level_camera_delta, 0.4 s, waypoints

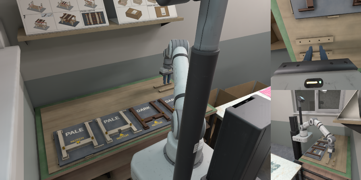R 226 682 1250, -1 100 -1, -89 -1 -46, 24. Base. Camera 751, -1 51 86, 100 1 0

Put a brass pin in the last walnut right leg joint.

R498510556501500500500 B500500500
